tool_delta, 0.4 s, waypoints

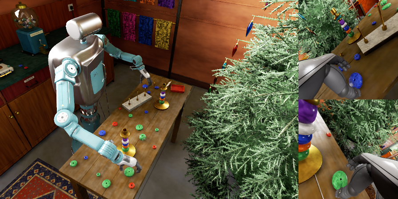R -52 972 546, 0 100 0, 100 0 -3, 72, tips 15 3 125, 24 91 126, 6 90 125. L 22 972 1382, 0 100 0, -85 0 53, 67, tips 15 -6 124, 24 -88 126, 6 -87 125. Base. Camera 1010, 4 64 77, 100 -6 0

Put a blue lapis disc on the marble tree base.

R501499526500500500489t500506500i500494500m500495500 L499501526500500500492t500497500i500503500m500503500
